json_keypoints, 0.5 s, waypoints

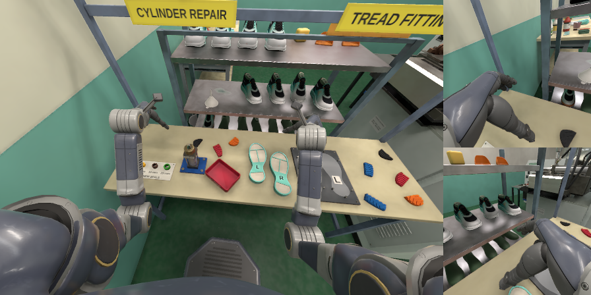R 610 -253 1066, 63 19 -76, 50 -84 21, 96, tips 15 -12 123, 23 106 124, 6 106 125, -10 40 66, -22 39 60. L 571 338 1078, 48 -19 -86, -68 -70 -22, 96, tips 15 12 123, 21 -106 124, 4 -106 125, -13 -107 122, -28 -104 102. Base. Camera 111 15 1505, 61 7 -79, 12 -99 0
{"right": {"points": [535.0, -275.4, 1156.4, 581.2, -204.4, 1053.5, 639.6, -301.6, 1078.0], "thumb": [15.1, -12.3, 123.0], "index": [23.2, 105.6, 124.3], "middle": [6.1, 106.3, 125.3], "ring": [-9.7, 40.1, 66.0], "little": [-21.6, 39.4, 60.1]}, "left": {"points": [513.7, 361.1, 1181.2, 531.5, 297.4, 1065.5, 610.2, 378.6, 1091.0], "thumb": [15.1, 12.0, 123.1], "index": [21.1, -105.7, 124.2], "middle": [4.0, -106.2, 125.3], "ring": [-12.5, -106.9, 121.5], "little": [-28.1, -104.4, 102.2]}, "base": [0.0, 0.0, 0.000]}

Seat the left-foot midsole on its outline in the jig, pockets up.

{"right": {"points": [533.1, -280.2, 1156.1, 579.5, -208.7, 1053.7, 637.8, -306.0, 1077.8], "thumb": [14.9, -12.0, 123.1], "index": [23.1, 105.7, 124.2], "middle": [6.0, 106.3, 125.3], "ring": [-9.7, 40.0, 66.5], "little": [-21.5, 39.4, 59.9]}, "left": {"points": [512.0, 356.2, 1183.4, 529.9, 293.1, 1067.4, 608.7, 374.2, 1093.4]}, "base": [10.0, 28.2, 0.025]}
